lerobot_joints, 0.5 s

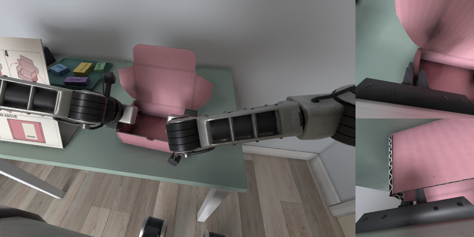R joints 77 6 -105 108 -151 93 -71, 433 38 36, 71 -2 -70, 2 100 0, 8. L joints 94 64 -123 132 -152 60 -91, 427 238 36, 62 -1 -78, -3 -100 -1, 9. Torso joints 324. Base. Head 12 50. Camera 115 16 433, 63 13 -77, 21 -98 0
{"right_j1.pos": 76.7, "right_j2.pos": 6.3, "right_j3.pos": -104.9, "right_j4.pos": 107.6, "right_j5.pos": -151.1, "right_j6.pos": 93.4, "right_j7.pos": -70.7, "right_grip.pos": 8, "left_j1.pos": 94.4, "left_j2.pos": 64.1, "left_j3.pos": -123.5, "left_j4.pos": 131.9, "left_j5.pos": -151.6, "left_j6.pos": 60.0, "left_j7.pos": -90.9, "left_grip.pos": 8, "t1.pos": 324.1, "forward.pos": 0.0, "left.pos": 0.0, "turn_left.pos": 0.0, "pan.pos": 12.0, "tilt.pos": 50.0}

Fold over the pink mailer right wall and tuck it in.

{"right_j1.pos": 77.7, "right_j2.pos": 4.1, "right_j3.pos": -107.7, "right_j4.pos": 105.7, "right_j5.pos": -149.6, "right_j6.pos": 93.9, "right_j7.pos": -70.3, "right_grip.pos": 7, "left_j1.pos": 94.4, "left_j2.pos": 64.0, "left_j3.pos": -123.5, "left_j4.pos": 131.8, "left_j5.pos": -151.4, "left_j6.pos": 60.1, "left_j7.pos": -90.9, "left_grip.pos": 0, "t1.pos": 324.0, "forward.pos": 0.1, "left.pos": 0.0, "turn_left.pos": 0.0, "pan.pos": 12.1, "tilt.pos": 50.0}
